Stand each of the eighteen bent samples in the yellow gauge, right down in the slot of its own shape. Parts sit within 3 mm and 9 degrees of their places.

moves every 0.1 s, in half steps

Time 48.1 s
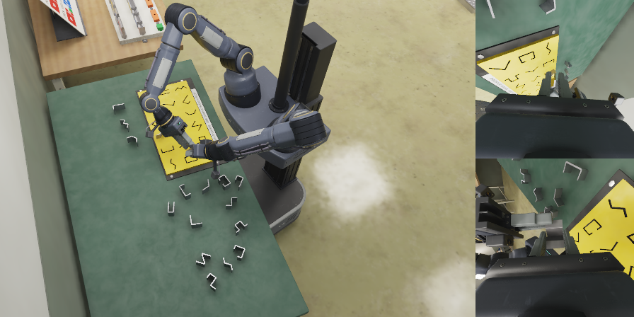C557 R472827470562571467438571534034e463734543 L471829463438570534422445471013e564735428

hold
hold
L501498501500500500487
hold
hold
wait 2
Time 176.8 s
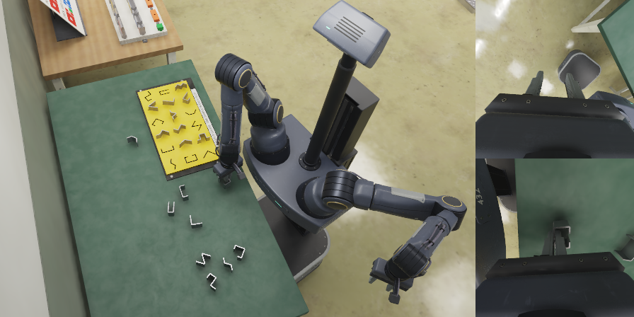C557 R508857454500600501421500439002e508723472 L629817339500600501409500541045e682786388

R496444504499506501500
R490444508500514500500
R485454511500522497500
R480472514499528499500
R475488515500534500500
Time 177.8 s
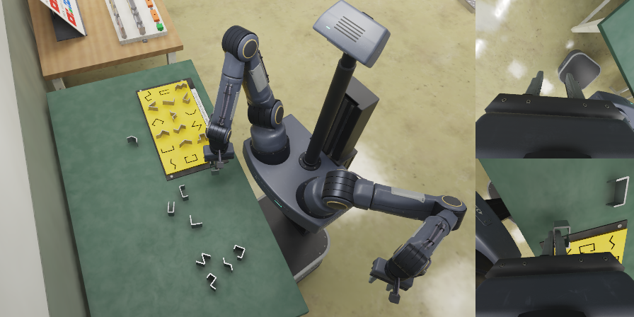C557 R499845460500600500401500483002e513718496 L629817339500600501409500541045e682786388

R473500516500538500500
R473500516500538500500
R474500517501536501500
R474498517500538503500
R474498517499536501500
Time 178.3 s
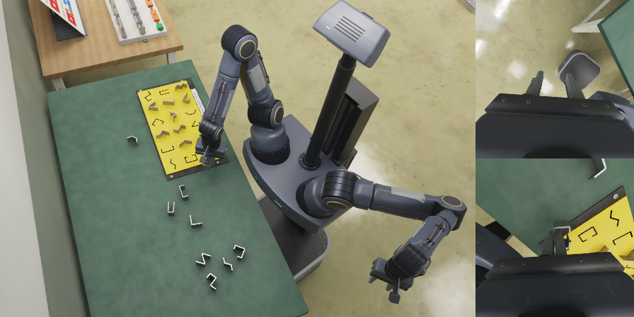C557 R491845464500600500403500523002e512718496 L629817339500600501409500541045e682786388

R474498517500536500500
R473500516500538500500
R473500516500538500500
R474500517500538500500
R474498517500538500500
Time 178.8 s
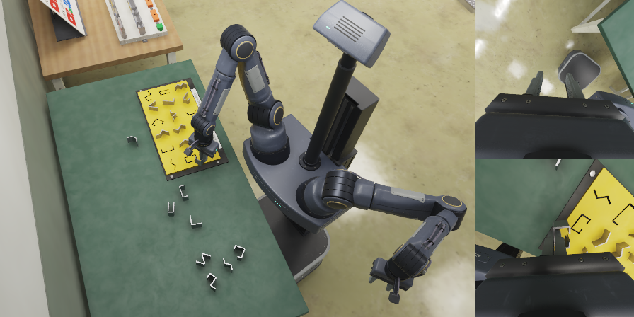C557 R484845469500600500417500555002e511718497 L629817339500600501409500541045e682786388

R474498517500538500500
R474500517500538500500
R473500516500538500500
R474500517500536500500
R475500515500534500500
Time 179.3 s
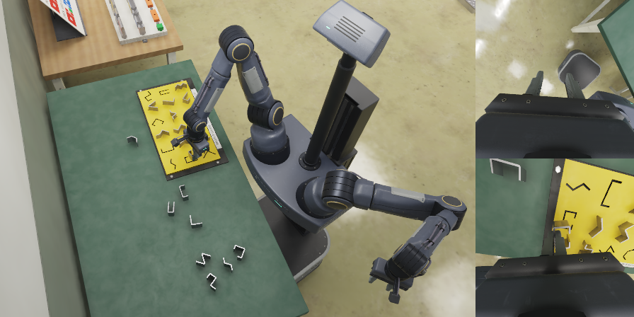C557 R477845473500600500441500581002e510719496 L629817339500600501409500541045e682786388

R480502514500530500500
R482506511500526500500
R488518508500518500500
R490528508501514501500
R493534505
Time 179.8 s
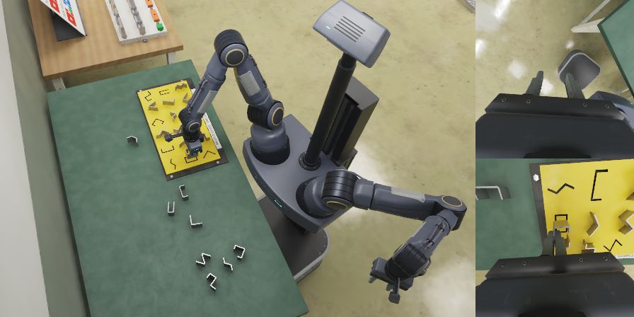C557 R472849475500600501461500592002e505721492 L629817339500600501409500541045e682786388

R497534503499504501500
R499524501
R500512503
hold
R501500501
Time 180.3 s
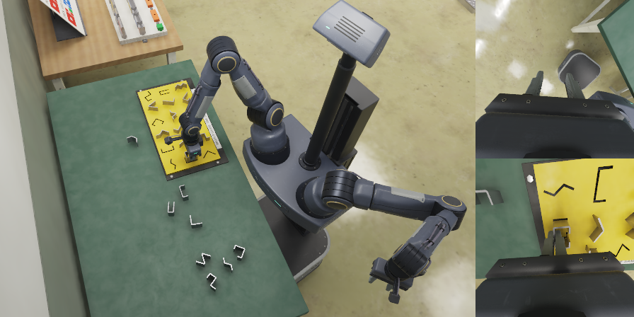C557 R472854476499600500462500593002e500724489 L629817339500600501409500541045e682786388

hold
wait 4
R499500501501500499500
hold
R497502500
R499504501
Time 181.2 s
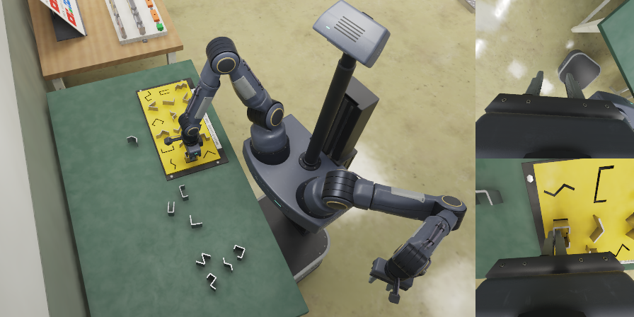C557 R472855476500600501462499593002e500724488 L629817339500600501409500541045e682786388

R499506501
R500508503
R500508503
R500508500
R500510500
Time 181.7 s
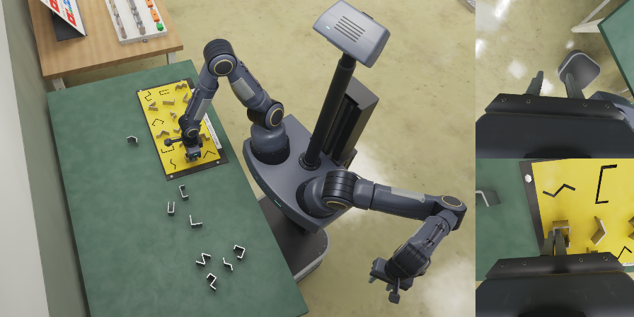C557 R472857476500600501462499593002e497726487 L629817339500600501409500541045e682786388

R501510501
R501508501
hold
R501498501
hold
R499500501
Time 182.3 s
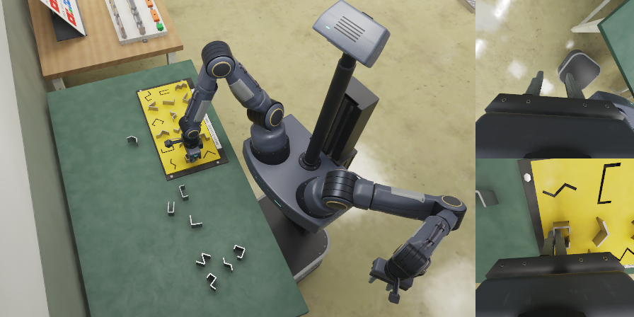C557 R472859476500600501462499593002e496726486 L629817339500600501409500541045e682787388

hold
hold
hold
R501500501500500500511
hold
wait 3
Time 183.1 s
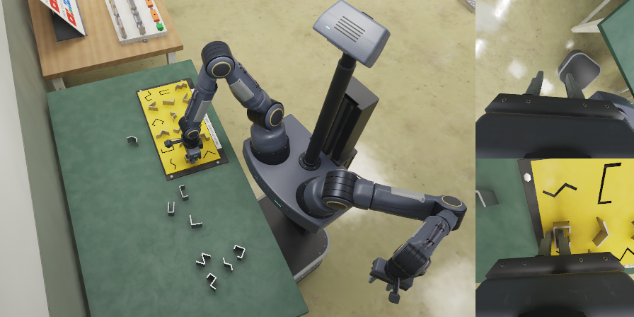C557 R472859475500600501462499593013e496727486 L629817339500600501409500541045e682786388

R499500501
R499498501
R499490501
R500478500
R498462490499502499500
R497452476499502499540
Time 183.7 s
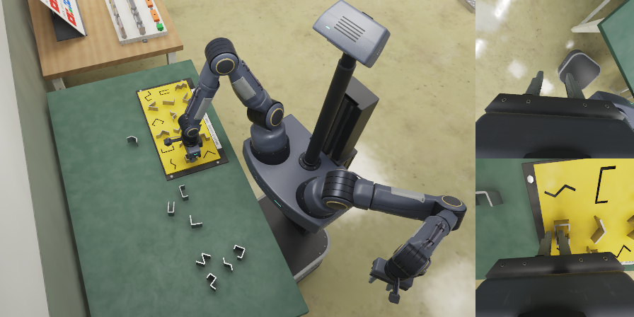C557 R471854474501600500463500593013e500724488 L629817339500600501409500541045e682786388

R493456448500502500540
R490468424500502500540
R486482407500502500540
R485494403500502500540
R488500411500502500537
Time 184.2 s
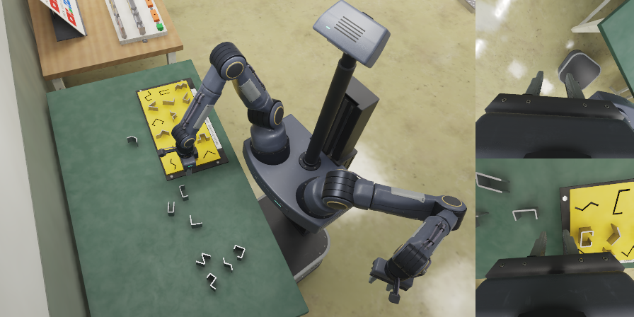C557 R468847454501600501465500593040e504723479 L629817339500600500409500541045e682786388

R490500424
R493506445
R494512459
R496520475
R498524487
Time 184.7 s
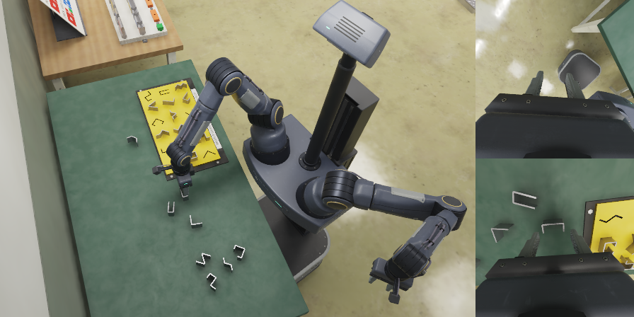C557 R466849439501600501465499594063e501728468 L629817339500600501409500541045e682786388

R498520496
R500512500
R499506501
hold
hold
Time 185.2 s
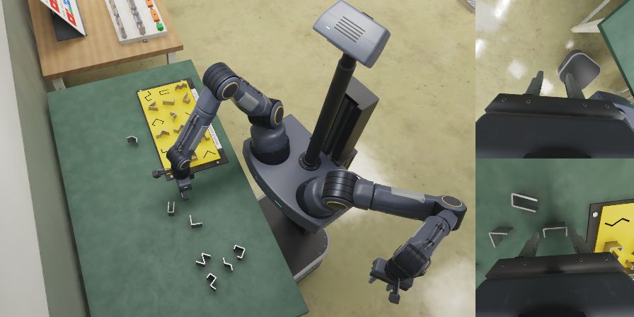C557 R466853438500600501465500594063e499729466 L629817339500600501409500541045e682786388

hold
hold
hold
R502498504
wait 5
R500508503499502501500
R497518503
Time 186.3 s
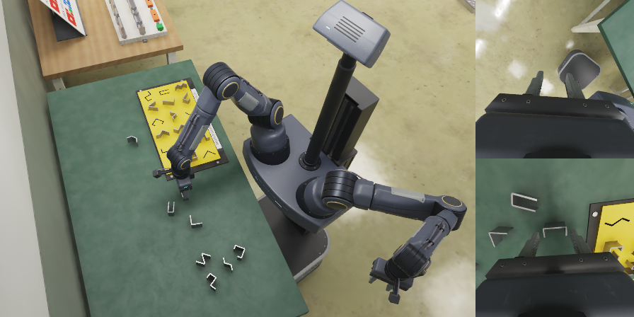C557 R466853438500600500465500594063e499730466 L629817339500600501409500541045e682786388

R499528504
R500530503
R500524503
R499516501
hold
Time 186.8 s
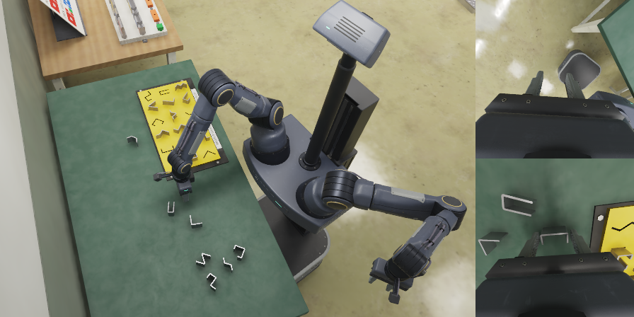C557 R466860438500600500466500594063e496733463 L629817339500600501409500541045e682786388

hold
R500500503500500500460
R500500503500500500460
R500500503500500500460
hold
R501498501500500500460
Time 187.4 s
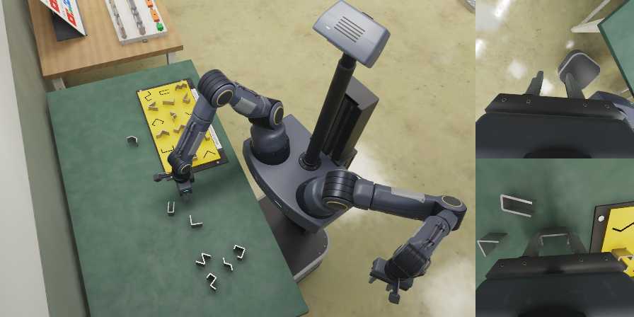C557 R465860438500600500466500594053e496734462 L629817339500600501409500541045e682786388

R501498501500500500490
R500496503500500500490
R500486503500500500490
R500472503
R499456504499498499500
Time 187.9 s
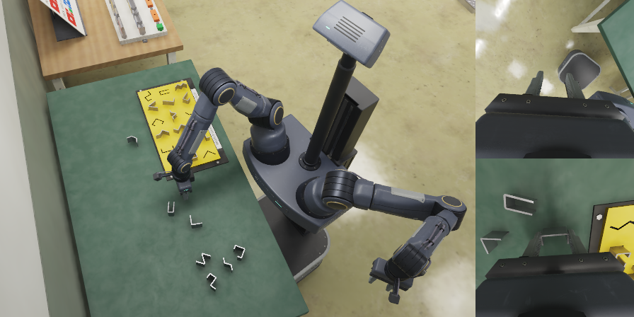C557 R466858438500600501466499594052e497732464 L629817339500600501409500541045e682786388

R498442509499494499500
R495444517500486500500
R490452526500478500500
R485472535500470500500
R484490542500466500500
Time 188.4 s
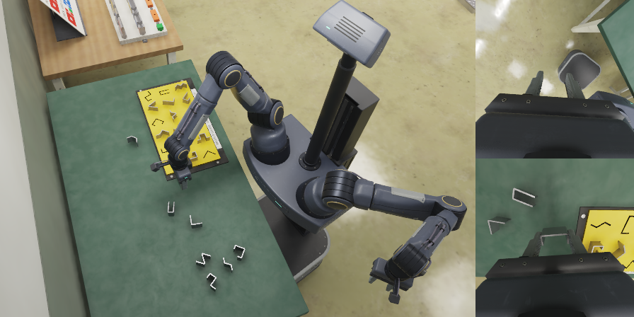C557 R463845443500600500451500587052e501725475 L629817339500600501409500541045e682786388

R484498545500462500500
R483500543500462500500
R481500545500462500500
R483498546500462500500
R484498545500462500500
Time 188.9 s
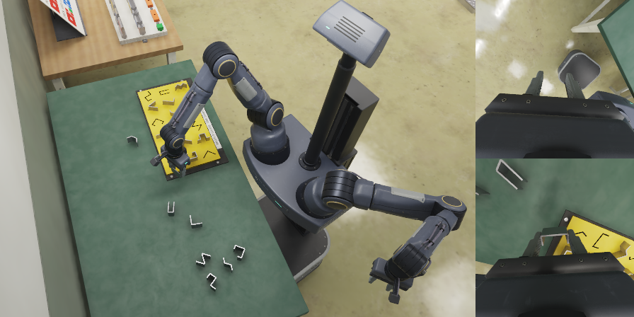C557 R459845454500600500425500566052e498725485 L629817339500600501409500541045e682786388

R483500543500462500500
R483500543501462501500
R483498543501462501500
R484498545500462500500
R481500545500462500500
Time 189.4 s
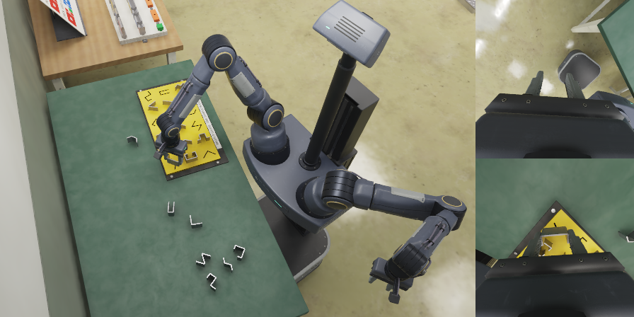C557 R454845467500600501405500531052e497726494 L629817339500600501409500541045e682786388

R481500545499462501500
R483498543499460501500
R484498545500460500500
R483500543500462500500
R483500543500464500500
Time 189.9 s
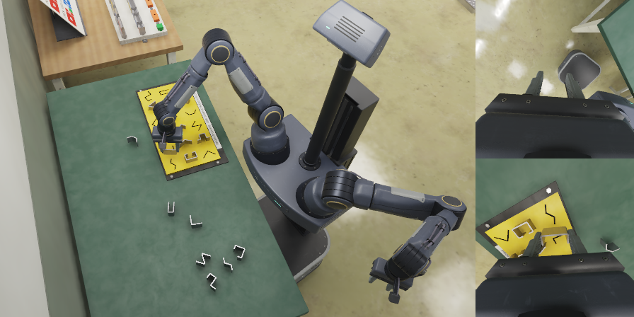C557 R449845479500600500400500494052e496727501 L629817339500600501409500541045e682786388

R484498542500464500500
R486500536500468500500
R490506529500474500500
R493518523500480500500
R494528516500486500500
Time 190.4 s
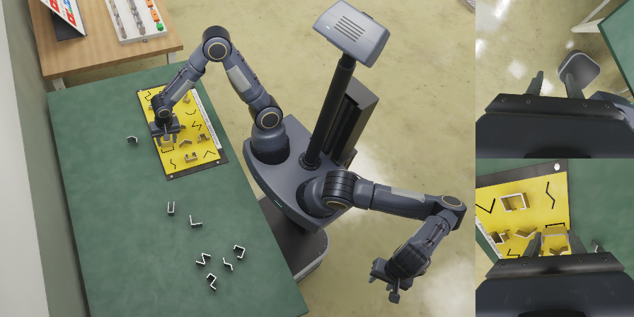C557 R446846488500600500405500468052e494729506 L629817339500600501409500541045e682786388

R495534512500492500500
R496534507500496500500
R500524503
R501514501
hold
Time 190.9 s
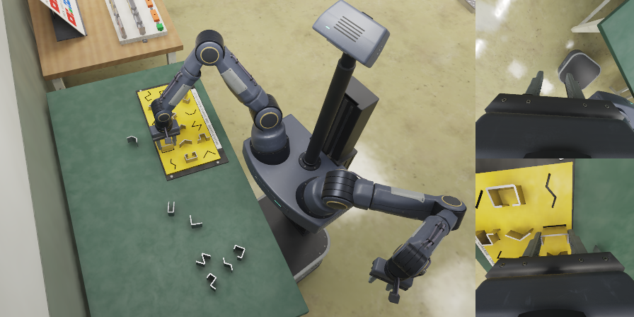C557 R445854489500600500407500463052e489732505 L629817339500600501409500541045e682786388

hold
hold
R501498501500498500500
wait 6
R500500500
hold
hold
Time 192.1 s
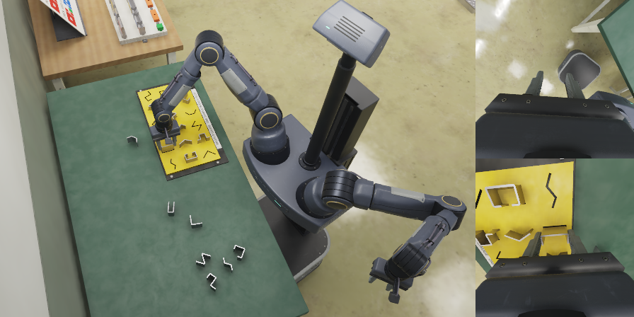C557 R445854489500600500407500462052e489733505 L629817339500600501409500541045e682786388

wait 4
R501500501
R501504501
R500506500499502501500
R499508501
R500510503500500500500
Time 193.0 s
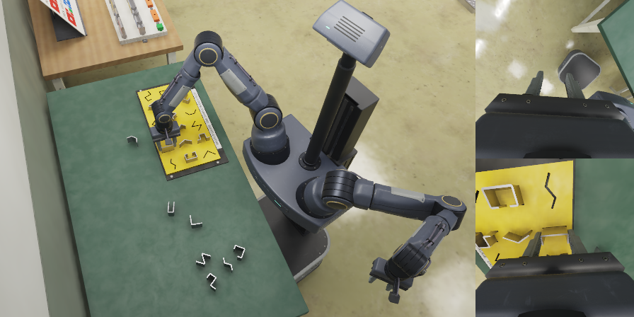C557 R445856489500600500407500463052e488733505 L629817339500600501409500541045e682786388

R501510501
R500510500
R500510500
R501508501
hold
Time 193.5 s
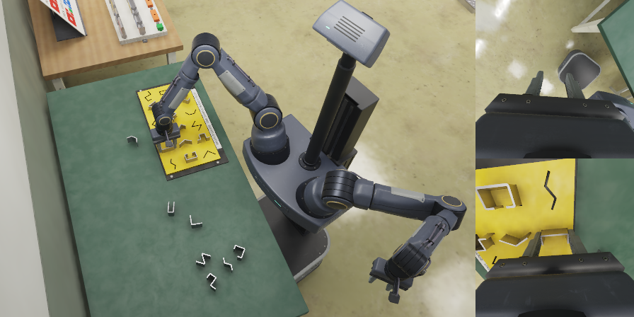C557 R445859489500600500407500463052e486735504 L629817339500600501409500541045e682786388

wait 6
R500498500500500500511
hold
hold
R500500503
hold
R500492500
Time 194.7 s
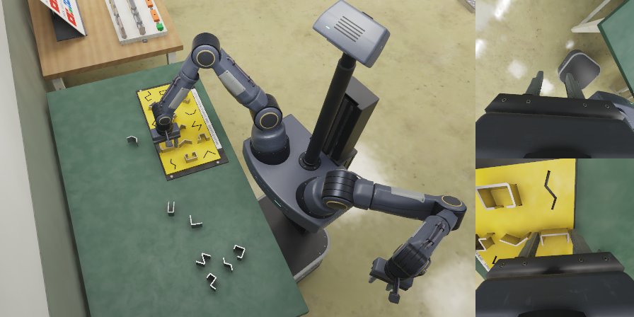C557 R445859489500600500407500463063e486735504 L629817339500600501409500541045e682786388

R500480500
R503468494
R505454483500502500470
R508454459500506500500
R511464434500512500500
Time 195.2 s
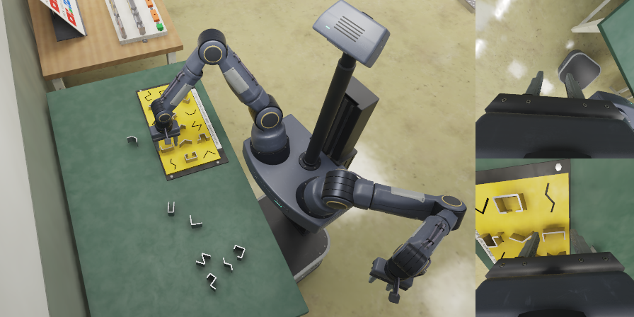C557 R446850485500600500406500465063e491730504 L629817340500600500409500541045e682786388

R514478413500514500500
R516490401499514499500
R518498396499514499500
R517500397500516500500
R520500394500516500500
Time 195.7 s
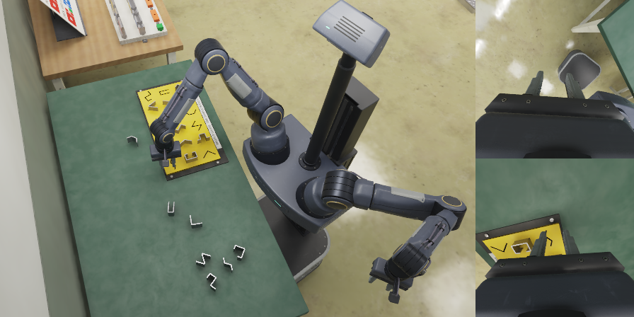C557 R450847457500600500402500479033e491730491 L629817339500600500409500541045e682786388

R517500397500516500500
R517500397500516500500
R516498401500514500500
R515498414497512500500
R513500428497510500500
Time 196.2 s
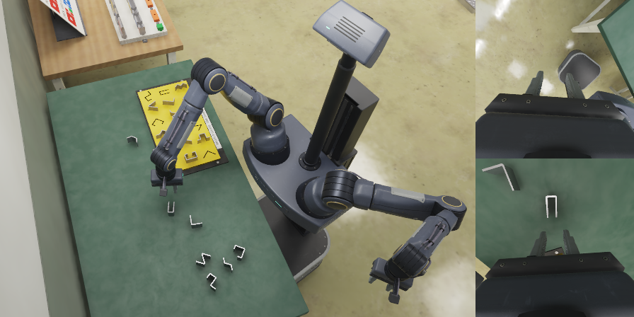C557 R454847430500600500400500492033e490734474 L629817339500600501409500541045e682786388

R510504447500508500500
R508512461500506500500
R503518476
R502522486497502500500
R501522496
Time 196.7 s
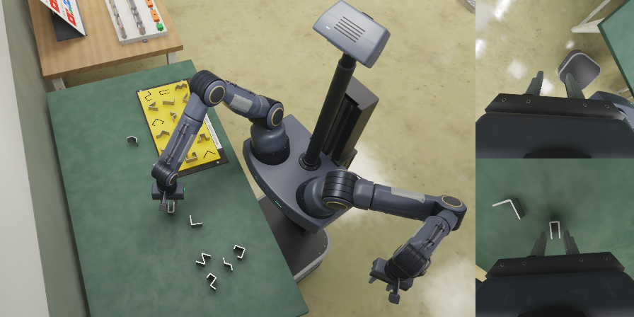C557 R455850420500600500400500497033e489738465 L629817339500600501409500541045e682786388

R501514501500502500500
R500506503
hold
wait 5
R500498503
hold
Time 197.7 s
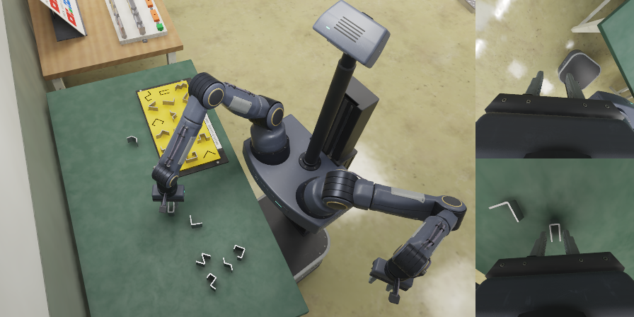C557 R455853419500600500400500498033e488739464 L629817339500600501409500541045e682786388

hold
R500508503
R500518503
R500526503
R500528503
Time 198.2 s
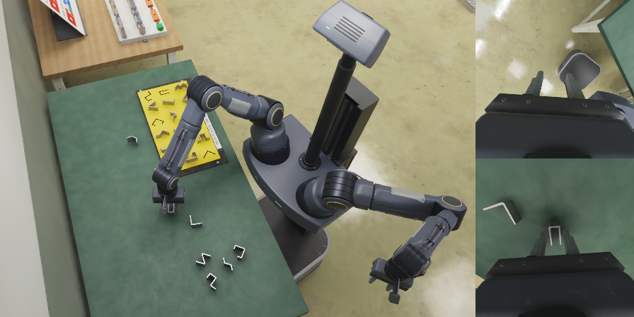C557 R455857419500600500400500498033e487740463 L629817339500600501409500541045e682786388

R500524503
R500516503
hold
R500500503
R500498503500500500467
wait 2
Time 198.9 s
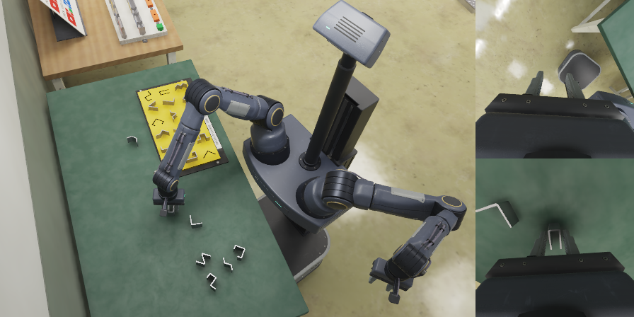C557 R455860420500600500400500498033e486743462 L629817339500600501409500541045e682786388

hold
hold
hold
R500496503
R500486503
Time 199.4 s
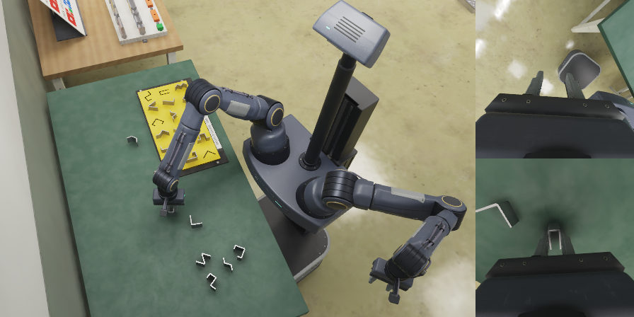C557 R455860420500600500400500498022e486743462 L629817339500600501409500541045e682786388

R500474503
R502456504
R501444511
R497444530500506500500
R493452553500512500500
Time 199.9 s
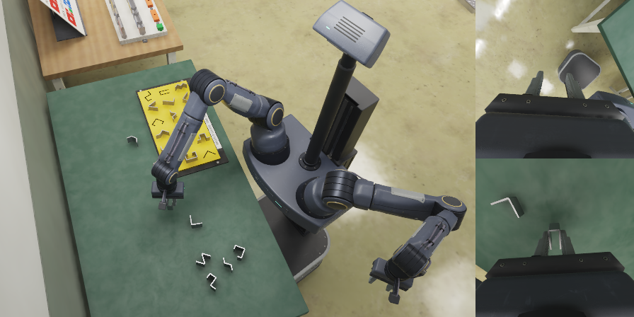C557 R455848422500600500400500500022e490736468 L629817339500600501409500541045e682786388

R487470580500518500500
R484488599500522500500
R483496609500524500500
R482498610500526500500
R483498611500526500500
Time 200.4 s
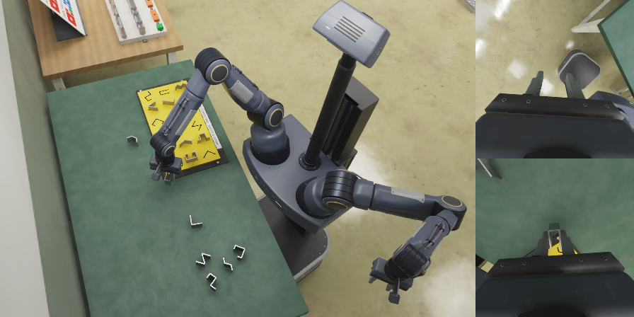C557 R451844448500600500402500521022e492729484 L629817339500600501409500541045e682786388

R482498610500524500500
R482500613500526500500
R482500613500526500500
R483498609501524499500
R483498609501524499500
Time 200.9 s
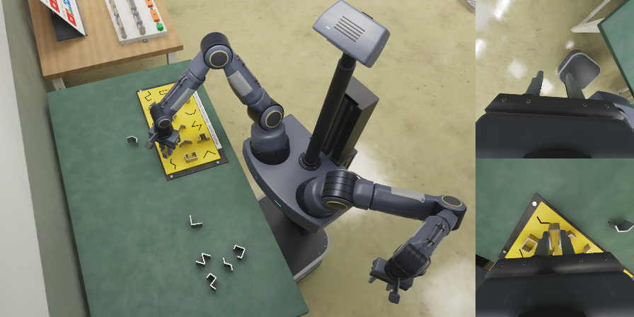C557 R447844475500600500409500541022e495727498 L629817339500600501409500541045e682786388

R482500610500526500500
R482500613500526500500
R482498610501526501500
R482498607501524501500
R483500609500524500500
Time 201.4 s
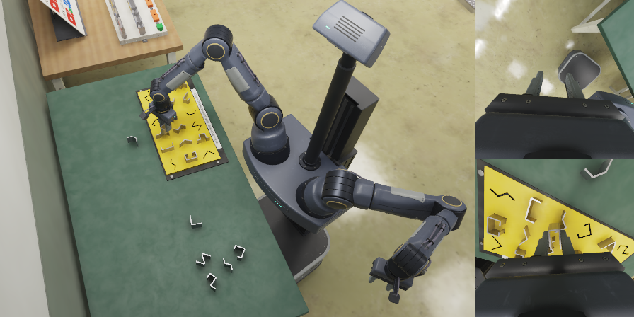C557 R442844508500600500423500564022e495728507 L629817339500600501409500541045e682786388

R482500610500526500500
R483500609500526500500e483516519
R482498610501526501500
R482498610501526501500
R482500610500524500500
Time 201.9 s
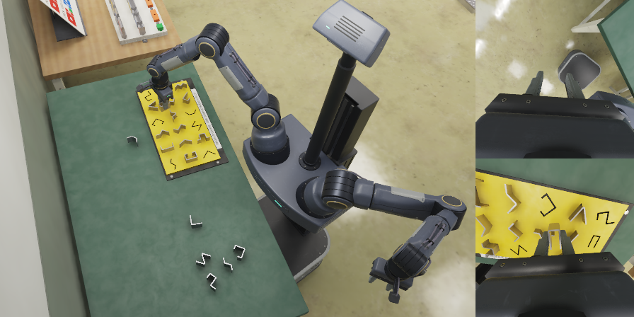C557 R438844538500600500441500581022e490733514 L629817340500600501409500541045e682786388

R483500606500524500500
R485500597501524501500
R488500586501520501500
R490506571500516500500
R493518550500512500500
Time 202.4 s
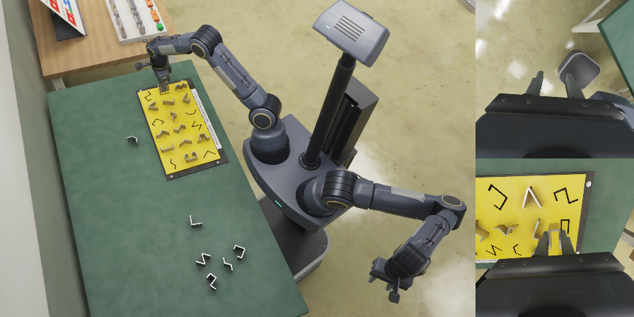C557 R434845563500600500458500591022e484743523 L629817340500600500409500541045e682786388

R495528536501508501500
R496534523501504501500
R498534511
R500522506500502500500
R501512501
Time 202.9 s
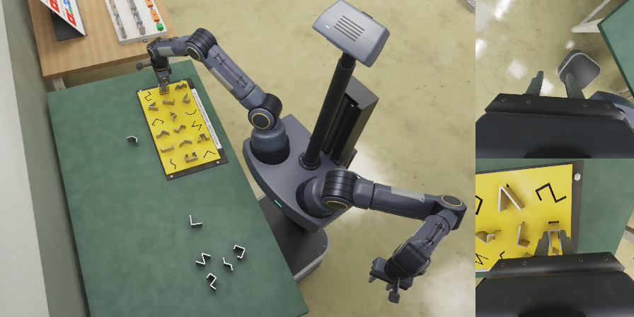C557 R433853569500600500462500593022e480749527 L628817340500600500409500541045e682786388

hold
hold
hold
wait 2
R500498497
hold
